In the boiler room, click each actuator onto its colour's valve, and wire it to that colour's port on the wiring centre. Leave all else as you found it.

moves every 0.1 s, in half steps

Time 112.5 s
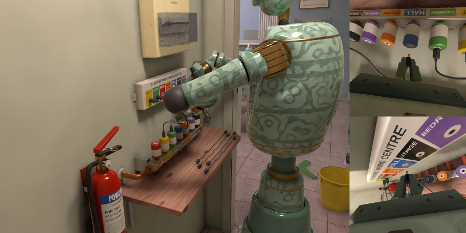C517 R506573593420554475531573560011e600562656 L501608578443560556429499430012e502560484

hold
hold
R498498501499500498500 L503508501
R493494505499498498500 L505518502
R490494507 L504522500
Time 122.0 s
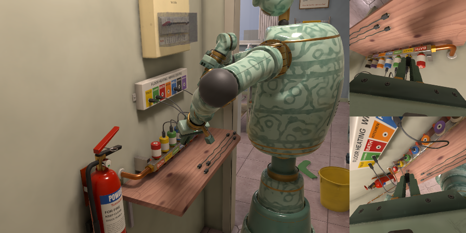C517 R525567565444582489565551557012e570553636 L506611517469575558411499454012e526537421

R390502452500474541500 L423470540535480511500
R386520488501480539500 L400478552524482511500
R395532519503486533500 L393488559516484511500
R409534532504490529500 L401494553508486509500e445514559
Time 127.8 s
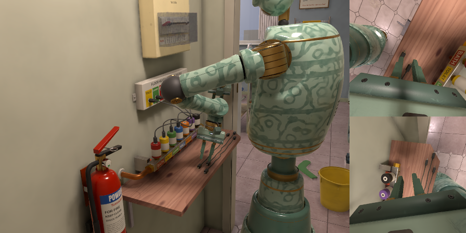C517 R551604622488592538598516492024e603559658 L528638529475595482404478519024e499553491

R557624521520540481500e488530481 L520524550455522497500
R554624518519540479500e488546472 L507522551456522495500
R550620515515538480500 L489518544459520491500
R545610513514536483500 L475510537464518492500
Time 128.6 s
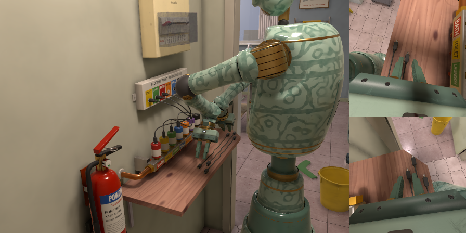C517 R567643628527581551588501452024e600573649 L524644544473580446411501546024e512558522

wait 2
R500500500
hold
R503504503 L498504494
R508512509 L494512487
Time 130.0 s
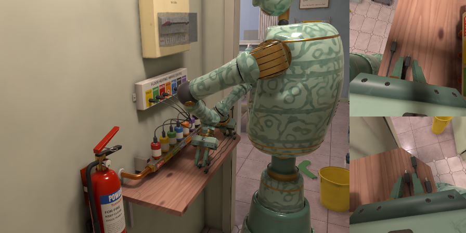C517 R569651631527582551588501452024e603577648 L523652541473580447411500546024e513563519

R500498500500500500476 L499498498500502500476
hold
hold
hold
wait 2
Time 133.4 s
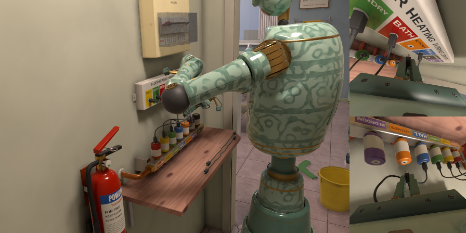C517 R509605595419558492509498400012e609583645 L501576579472563572535437569012e501555470

hold
hold
hold
R502506499 L494500502
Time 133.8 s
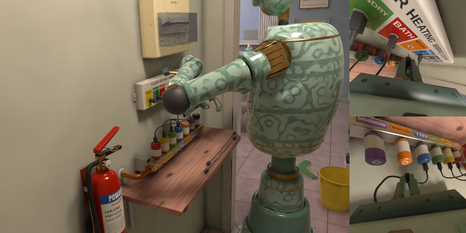C517 R509605595419558492509498400012e609583645 L501576579471562573535436568012e501556470

R501514497 L490498507
R501518497 L486498508
R501516497 L486500508
R501512497 L488500507
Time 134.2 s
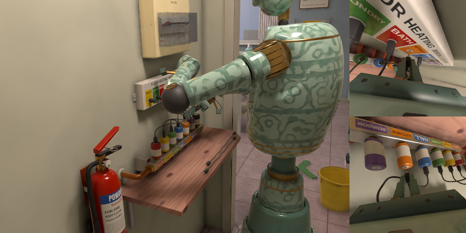C517 R509609595419558492509498400012e610585644 L498577581471562573535436568012e501555471

R502510499 L489498505
R500510500 L491498504
R500512500 L491500504
R502518499 L486500508
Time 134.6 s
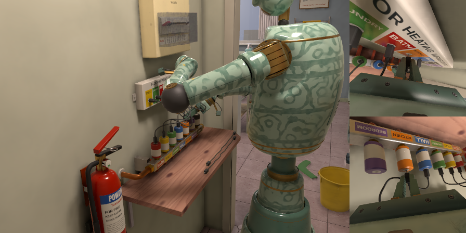C517 R509611595419558492509498400012e611585643 L496576581472562573535436568012e501555471

R502526499499500498500e500500500 L477500512502498504500
R500538500501500491500e496500500 L464500518502494506500
R500552500500498485500 L454502524506492508500
R499552498 L456502523
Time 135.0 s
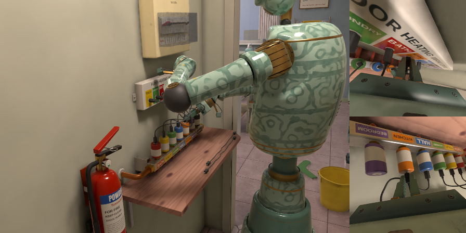C517 R509612595418557493508500400012e611585643 L494576582470561573536436568012e501555473

R499544498 L462500518
R501524497496498491500 L478500509501496502500
R501506497496498495500 L496500500500500500500
R502502499 L499500498500500500500
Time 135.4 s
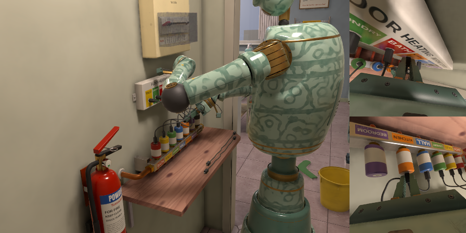C517 R509613595418557492509499400012e612586643 L494576582472562573536436568012e501555472

R502502499498500496500
hold
hold
R500500500500500500500
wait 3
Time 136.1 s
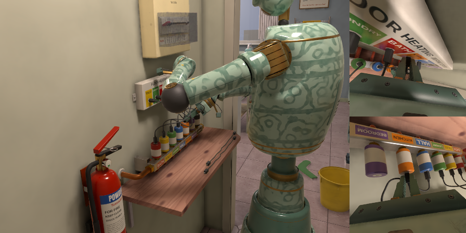C517 R509613595418557492509498400012e611586643 L494576582471562573536436568012e501555472

R502500499500500500512 L498500501500500500512
hold
hold
R500498500
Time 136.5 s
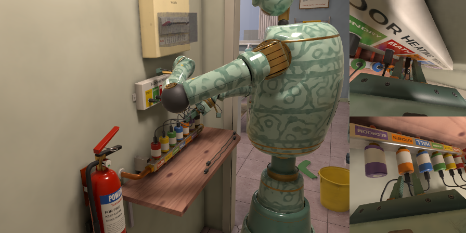C517 R509613595418557492509498400024e612586643 L494577583472562573535436568024e501555472

R504498500 L504494494498498501500
R520496500501498497500 L510484483
R543494499503496492500 L520472470500494496500
R572490491508490488500 L535466459503488488500
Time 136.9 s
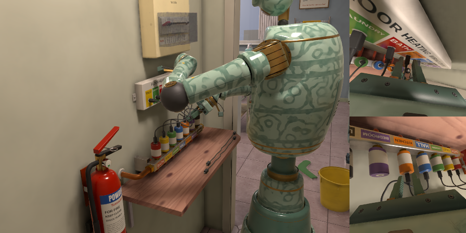C517 R512612595419558492510499400024e614585645 L495574580471562572535436569024e500553470

R589490479513486484500 L546468454508482477500
R591496468515480480500 L551482461514480468500
R586500461518478475500e498486512 L556496467516478461500
R579502462520476470500e477486508 L560502468508474457500
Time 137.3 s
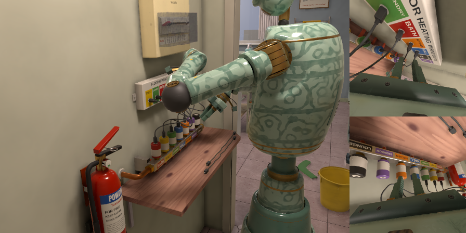C517 R531611589430570489523507403024e618582648 L506569571473562574509426566024e502553463

R568502466522474465500 L566502467494472461500
R552502475523474462500 L566502467479474466500
R538504486523478462500 L562506467466476471500
R530508498523480462500 L554518464458476479500
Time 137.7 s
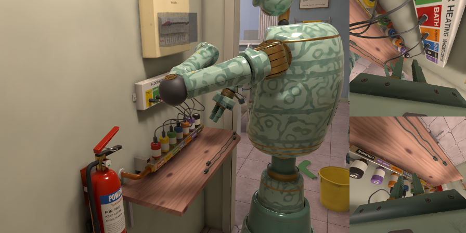C517 R543612584451587491541514410024e608579648 L519570564477576561478435573024e499546469

R528516510523480462500 L549534462456476484500
R532524523524480464500 L542554460455474487500
R537534536525482463500 L533576460455470491500
R544544546525482463500 L526598458457468497500
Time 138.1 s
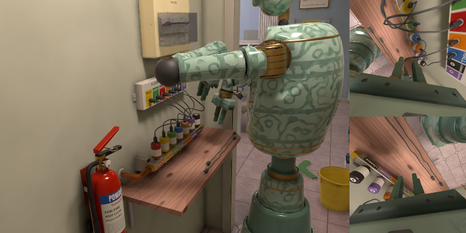C517 R548616587473596500555516418024e600575648 L527578557476591535460459582024e496536483

R547550554525482463497 L519612457459468500500
R548552560526480465500 L518620455460466502500e510534570
R548552562527480467500 L517622453460466504500
R549552559529482466500 L519622453464466507500
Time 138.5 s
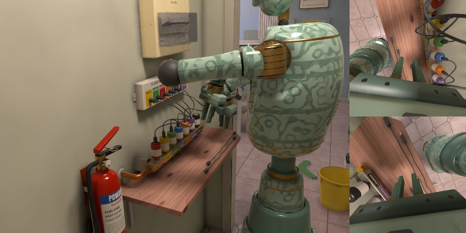C517 R559628600500598519571513431021e600573649 L531605547471596496439485577024e498541497

R549548553529482466500 L514618452465464509500
R547544547527480467500 L510612452466462512500e529556557
R544538542525480467500 L503608455466464512500e531562546
R540534537524482470500 L495602463470466511500e531564532
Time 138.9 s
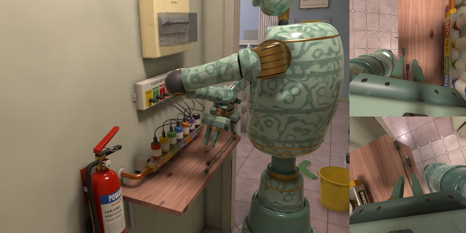C517 R569638610519590539582507444021e598573648 L533629537468588465421496561024e504552509

R533528531520486476500 L489586470475470508500e528558519
R523518523514490483500 L489562479483478505500
R514510513509494490500 L493538488490486502500
R507504506 L496518495
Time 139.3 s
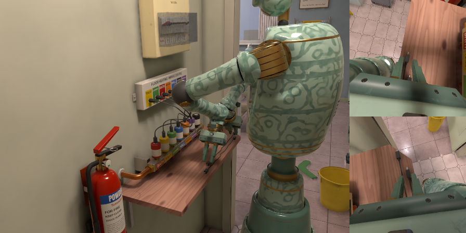C517 R574643616527582550587501451021e596574646 L531643532472580447412500547024e508562512

R503502501502500499500
hold
hold
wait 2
L501498502
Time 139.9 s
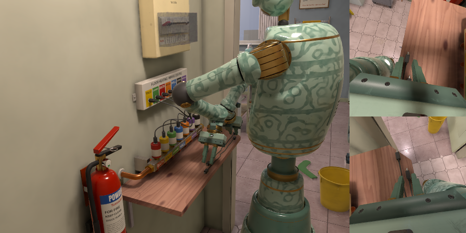C517 R574643616527582551587502451021e595575646 L530644532472580447412500547024e508562512

hold
hold
hold
R507508506 L497508493500496500500
R512518512 L494518485500492500500
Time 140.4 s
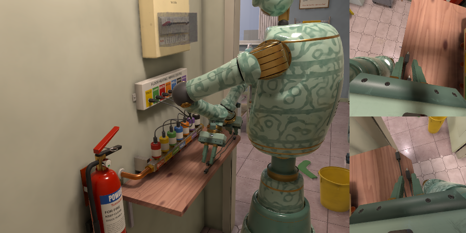C517 R575644616527582551587502451021e596575646 L530644532473580447411500546024e508563511

R510524513 L493524483500492500500
R508524509e524520494 L495524489
R504524505 L497524493500498500500
R503522503 L498522496
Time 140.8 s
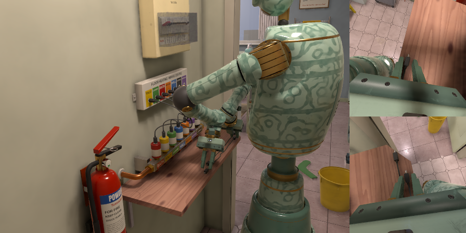C517 R576648618527582551587501451021e601578645 L529649529475580446410500543024e509566509

R503512501500498500500 L499512498
hold
R500500500 L502500499
hold
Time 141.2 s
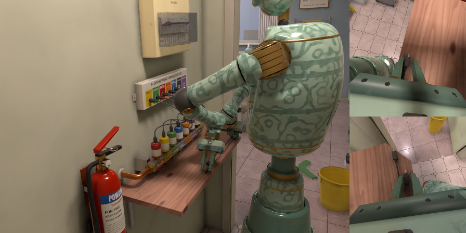C517 R576651619527582551588501452021e602579645 L529651529475580446409500542024e510567508

R500500500500500500479 L500500500500500500476
hold
hold
hold
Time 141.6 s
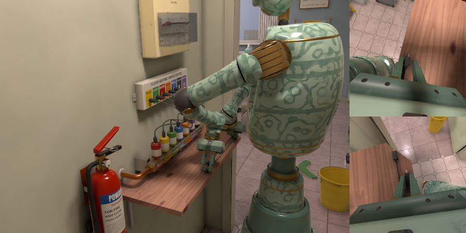C517 R576651619527582551588501452012e602579645 L529651529475580446409500542024e510567508

hold
hold
hold
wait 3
R499482498 L503482501
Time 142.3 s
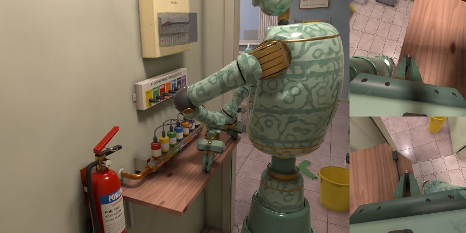C517 R576651619527582551588501452012e602579645 L529651529475580446409500542012e510567508

R496462495499502503500 L505460507500502500500
R486444493494508511500 L517434523506512498500
R477434492489516520500 L531418541510524493500
R468434492484522529500 L543408560515532489500e492446532
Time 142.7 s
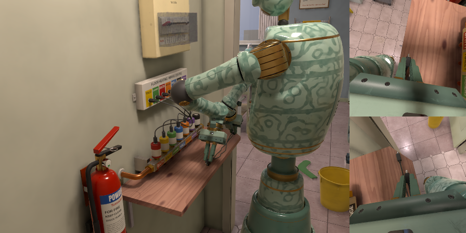C517 R574640617523586546584506447012e600573649 L532639534472583452413500550012e507559512

R462442492481526537500 L549408574518538486500e498452536
R459460491478528540500 L545416585520542485500e504462535
R461478491478528540500 L540426592520542485500
R465494489477526538500 L531434598522542486500
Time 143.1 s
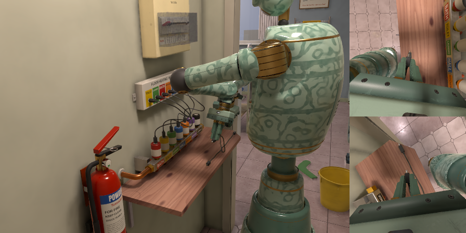C517 R565631616506595530569518430012e608569655 L541622551470591471431500572012e507550519

R465500489475526539500 L525438598523542488500
R463498485474526542500 L520434596524540490500e506496515
R463492481474526542500 L514424592527540493500
R464486476474524540500 L508418588530540498500
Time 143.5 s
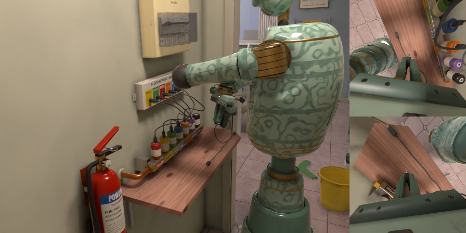C517 R558630613482597514549521415012e618571657 L545608571473596496454491589012e509548523

R462476473474524540500 L501414584531540502500
R465466469474524542500 L495418580531538506500e501496502
R468456466477524543500 L490424578531536511500e503508501
R469448463478522544500 L484432574531534517500e504518500
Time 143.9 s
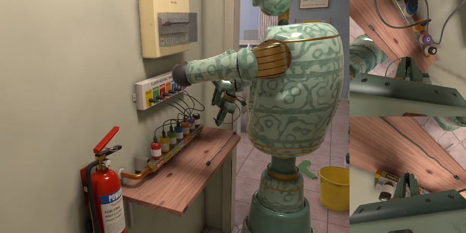C517 R550623607456590502528516405012e626572657 L544591588473593524481471594012e509546524

R471440462480522545500 L477438573533534521500
R466434467480522545500 L472442571534534524500
R458436472481524543500 L464448568533534527500
R432444494484524538500 L448460566533532525500
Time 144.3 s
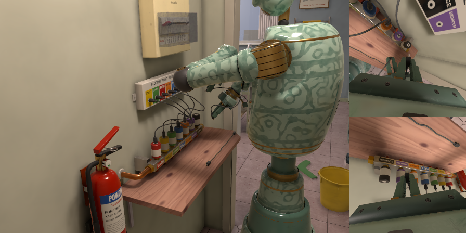C517 R543610601430572499509508401012e630576655 L539579603468580551510449586012e510551523

R409458515486524532500 L434472563531530521500
R396476536488520523500 L426488551527526517500
R400492545493516514500 L431498536520520511500
R425502539497512508500 L447504523512512508500
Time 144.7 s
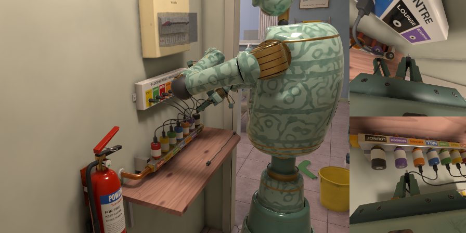C517 R523605606420559505493499400012e622580651 L525576614471565570532438572012e507556515

R455506526 L462504514506506504500
R480506513 L482504508503502503500
R493502505500502500500
hold
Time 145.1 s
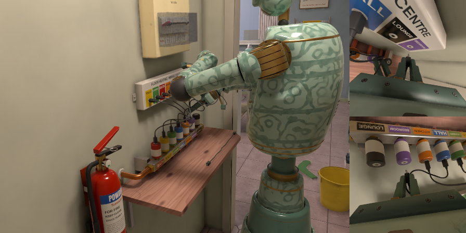C517 R517605610419558507490498401012e619581650 L520576616471562573535437569012e507557512

R502500499500500500500 L501500497
hold
hold
hold
R500506500 L494498502
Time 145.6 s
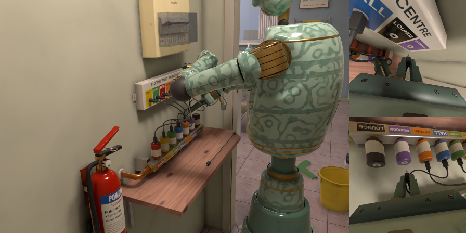C517 R517606610419558507490498401012e619581650 L520576616471562573535436569012e507557512

R500512500 L487498506
R502516499 L484498509
R502516499 L485498506
R502514499 L489498505
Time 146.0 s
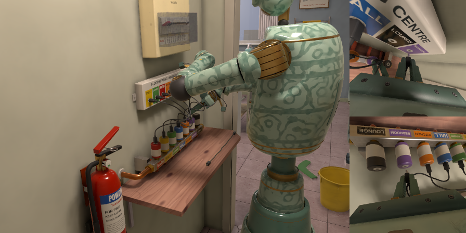C517 R517609610419558507490498401012e620582649 L517576618471563572535437569012e506556512

R501512497 L489500505
R501510497 L489500505
R500512500 L490498507
R500518500 L486498508501500502500
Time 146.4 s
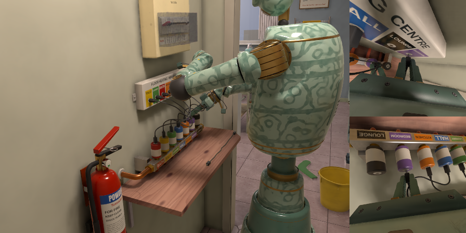C517 R517611610419558507490498401012e620582649 L515576619471563573535437569012e506556513

R502526499500500496500 L477498512502498504500
R500540500498500490500e493502499 L462500518504496505500
R500552500496500486500e490502498 L452500525506492508500
R499548498496498486500 L454500524
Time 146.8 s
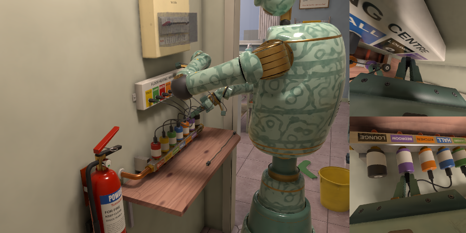C517 R517613610418557509489499401012e620583648 L513576620471562573536436568012e507556513

R501536497 L462500518
R501520497497498493500 L478500509503496503500
R503504497497498497500 L494498501502500499500
R501500497 L497498499500500500500
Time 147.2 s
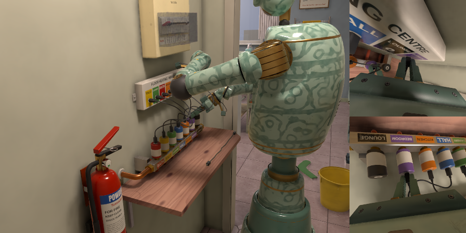C517 R517613610418557508489499401012e621583648 L513576620471562573536436568012e506556513

hold
L498498501
hold
R501500497500500500512 L497498499500498500512
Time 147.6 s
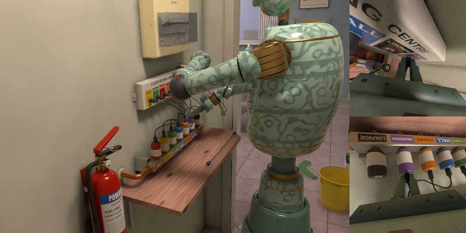C517 R517613610419558507490498401012e620583649 L513576620472563573536437569012e506556513

hold
L500500500
hold
R503498501499500498500 L502500499
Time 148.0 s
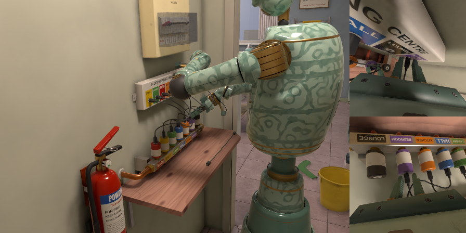C517 R517613610419558507490498401024e621583648 L513576620471563572535437569024e506556513

R513496499499500492500 L506490489
R526494500498500486500 L512478477499496498500
R546494502498502475500 L524466464502492490500
R562498508497502467500 L536464458505488482500
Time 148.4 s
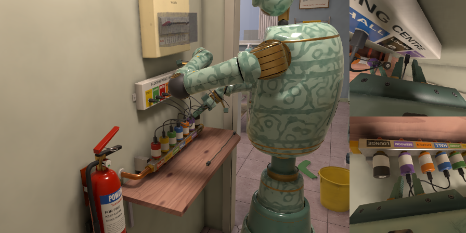C517 R522613610425566507489498401024e621581650 L516572616471563572532435569024e505554511

R568508521496504465500 L545474459510486472500
R567520534496506465500 L552486464512482462500
R566530548495504469500e533456531 L561482461502478458500
R568534556497498473500 L570472450487474460500
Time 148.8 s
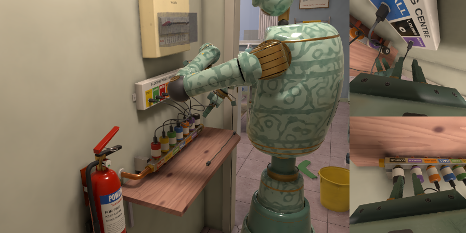C517 R536616616443582506486498401024e626574656 L526568607477565572506427568024e505556509

R567536554500492474500 L573476442475472467500
R564536547503486472500 L567494438467472473500
R554532535509478470500 L552528434463472479500
R550528524512470467500 L539562433460472482500
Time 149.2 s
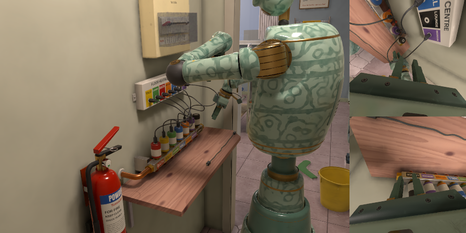C517 R549624626459591504496503400024e633566660 L539567595479582553478443579024e504542515

R544524516515466465500 L526588434460472487500e505478517
R540522511518466466500 L519600437459474491500e507498517
R536520508518466466500 L516604441461476495500e510508518
R535518507518464466500 L512604442464474498500e513512520
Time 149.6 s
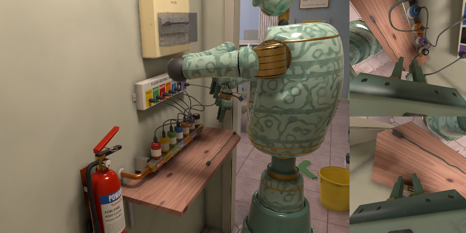C517 R557629629480598508522512403024e630565661 L543586582477594524459468585024e505540518

R535516507518464466500 L511604441465472500500e513518520
R534516507519464468500 L510604441466472502500e516524522
R534516509519466468500 L508602442467470505500e519528524
R534518509518466466500 L506600443468468507500e524532526
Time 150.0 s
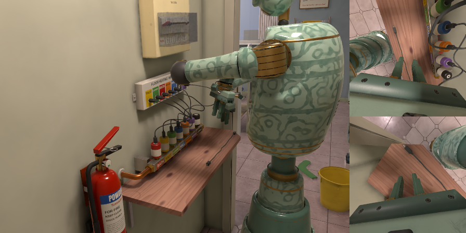C517 R564633631500598519549516415024e624566660 L545608570474596496442487580024e508545523

R534520509518466466500 L501598443469468509500e526536524
R534520507518464466500 L494594446470468511500e527542521
R534522507520464465500 L484592448471466513500
R530522509521466467500 L475586452472466512500
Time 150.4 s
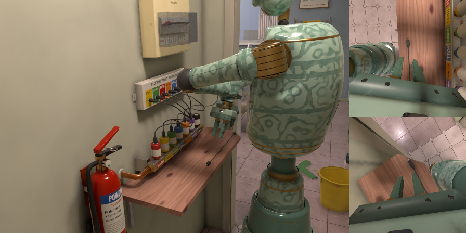C517 R571637632517592534573512432024e617569658 L544628558470590468424498565024e514553527

R527524508518470471500 L464576457476468510500
R527524506516472471500 L460564463481472511500
R520518502512478477500 L465546474486478508500
R513512501509486485500 L476530484492486506500
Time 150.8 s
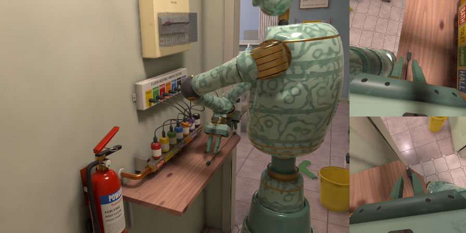C517 R576642634526584548585503448024e612573654 L537641551472582450414501550024e517561527

R507506501504494494500 L486514493495494504500
L497504497499498503500
hold
hold
